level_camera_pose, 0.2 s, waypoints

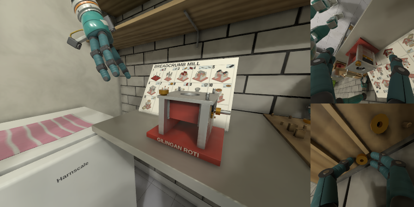R 689 157 377, 15 99 5, -34 1 94, 39, tips 0 -29 146, 12 28 146, -12 27 147. L -98 -11 304, 42 91 0, -1 0 100, 126, tips 0 75 146, 12 -74 146, -12 -74 147. Base. Head -20 14. Camera 186, 0 24 97, 100 0 0
R672539344515599505466501594039t500500500i500500500m500500500 L476497326542591500499500600126t500500500i500500500m500500500 B500500500 E500500

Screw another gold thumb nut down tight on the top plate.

R672540344515599505466501594039m500501499
